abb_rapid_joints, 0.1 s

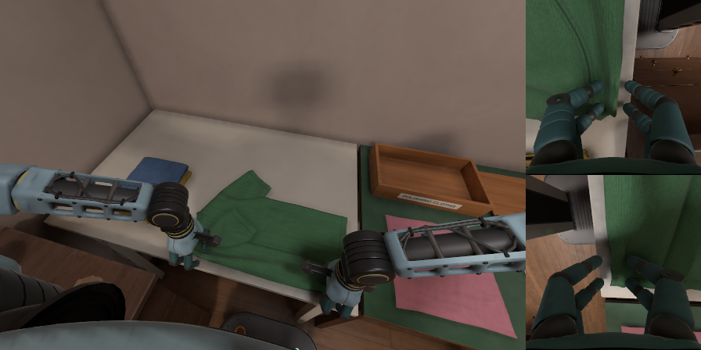R joints 94 37 -127 135 71 -63 102, 257 -116 20, -7 0 -100, 100 -3 -7, 31, tips 19 -22 131, 19 25 130, -19 25 131, -19 -22 131. L joints 89 75 -125 139 65 -69 67, 265 244 20, -7 1 -100, -100 3 7, 28, tips 18 23 131, 19 -22 131, -19 -22 131, -19 22 131. Torso joints 678. Base. Head 14 52. Camera 125 19 592, 60 15 -78, 25 -97 0
T_ROB_R: MoveAbsJ [94.0,37.2,-127.2,134.9,70.5,-62.9,101.8], vmax, fine, tool0;
T_ROB_R: g_MoveTo 30.9;
T_ROB_R: Set_thumb [18.8,-22.2,130.8];
T_ROB_R: Set_index [18.6,25.0,130.1];
T_ROB_R: Set_middle [-18.6,25.0,130.7];
T_ROB_R: Set_ring [-18.6,-22.0,131.2];
T_ROB_L: MoveAbsJ [88.7,74.7,-124.8,139.2,65.0,-69.5,67.4], vmax, fine, tool0;
T_ROB_L: g_MoveTo 28.0;
T_ROB_L: Set_thumb [18.2,22.7,131.4];
T_ROB_L: Set_index [18.6,-21.5,130.6];
T_ROB_L: Set_middle [-18.6,-21.6,130.8];
T_ROB_L: Set_ring [-18.6,22.3,130.9];
Set_torso [678.3];
Set_base [0.0,0.0,0.0];
Set_head [14.3,51.5];

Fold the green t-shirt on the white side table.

T_ROB_R: MoveAbsJ [93.8,37.6,-127.2,134.8,71.7,-62.6,100.7], vmax, fine, tool0;
T_ROB_R: g_MoveTo 48.8;
T_ROB_R: Set_thumb [18.8,-29.2,130.8];
T_ROB_R: Set_index [18.6,38.0,129.1];
T_ROB_R: Set_middle [-18.6,37.0,129.7];
T_ROB_R: Set_ring [-18.6,-29.0,131.2];
T_ROB_L: MoveAbsJ [88.6,75.2,-124.8,139.2,65.8,-69.4,66.7], vmax, fine, tool0;
T_ROB_L: g_MoveTo 40.6;
T_ROB_L: Set_thumb [18.2,27.7,130.4];
T_ROB_L: Set_index [18.6,-30.5,130.6];
T_ROB_L: Set_middle [-18.6,-29.6,130.8];
T_ROB_L: Set_ring [-18.6,27.3,130.9];
Set_base [-0.1,0.0,0.0];
